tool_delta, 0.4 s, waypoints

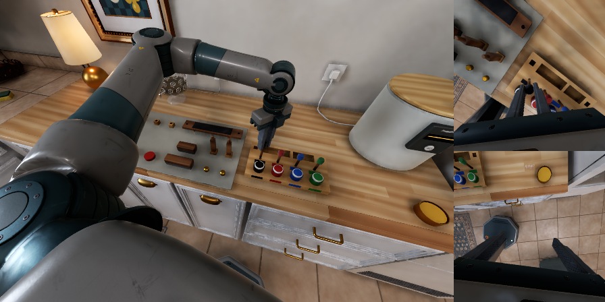R 525 277 -16, 0 100 0, 87 0 -50, 128. L 140 470 425, 0 100 0, 87 0 50, 22. Base. Head 30 50. Camera 1503, 0 77 64, 100 0 0

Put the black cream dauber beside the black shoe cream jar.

R500500500500500500500 L500500530499500500478 B500500500
